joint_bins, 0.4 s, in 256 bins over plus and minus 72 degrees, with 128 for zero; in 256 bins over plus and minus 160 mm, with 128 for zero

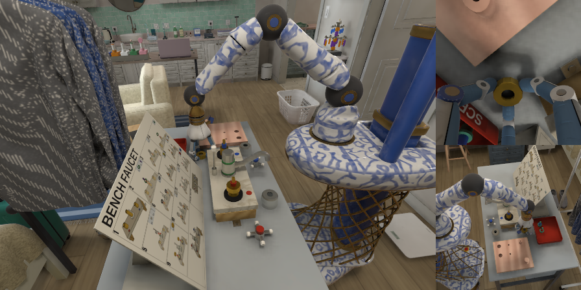R joints 5 45 9 92 -9 44 -112, 569 18 15, -1 0 -100, -52 85 0, 36, tips 0 -27 146, 22 13 146, -22 13 146. Torso joints 520. Base. Camera 446 729 536, 6 -83 -56, -100 -4 -4

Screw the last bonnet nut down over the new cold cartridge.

128 127 128 128 128 129 128 34 128 133 126 122 125 125 134 125 125 128 128 128 128
